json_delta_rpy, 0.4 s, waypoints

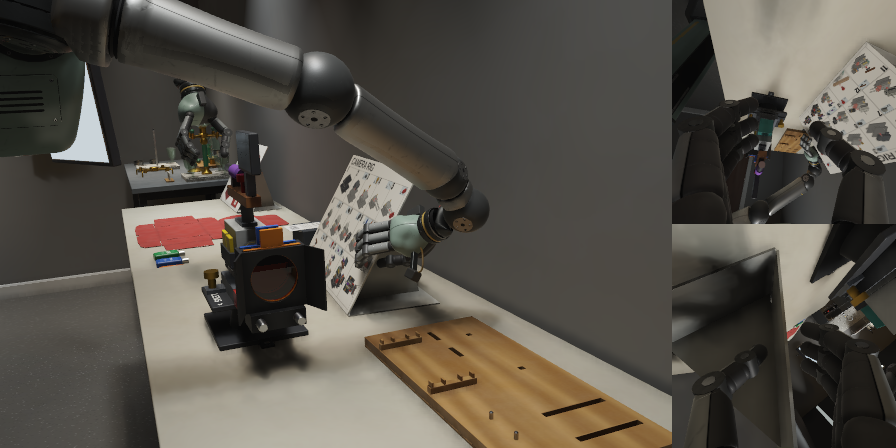R 622 -81 90, -26 84 -48, -86 3 51, 36, tips 0 -28 145, 23 26 147, 0 26 147, -23 26 146. L 457 350 280, 0 -48 -88, 100 1 0, 56, tips 0 38 145, 23 -36 147, 0 -36 146, -23 -36 146. Base. Camera -4 -1038 406, 48 85 -21, 86 -50 -5

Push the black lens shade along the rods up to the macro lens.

{"right": {"position": {"x": -0.8, "y": -1.9, "z": 0.5}, "rotation": {"roll": 0.0, "pitch": 0.0, "yaw": -0.5}, "grip": 0.30, "thumb": {"thumb_x": 0.0, "thumb_y": -2.0, "thumb_z": 0.0}, "index": {"index_x": 0.0, "index_y": 1.6, "index_z": 0.0}, "middle": {"middle_x": 0.0, "middle_y": 2.2, "middle_z": 0.0}, "ring": {"ring_x": 0.0, "ring_y": 2.2, "ring_z": 0.1}}, "left": {"position": {"x": -0.1, "y": -0.1, "z": 0.1}, "grip": 0.45, "thumb": {"thumb_x": 0.0, "thumb_y": 0.9, "thumb_z": 0.0}, "middle": {"middle_x": 0.0, "middle_y": -0.6, "middle_z": 0.1}, "ring": {"ring_x": 0.0, "ring_y": -0.3, "ring_z": 0.0}}, "base": {"forward": -0.1, "left": 0.0, "turn_left": 0.0}}
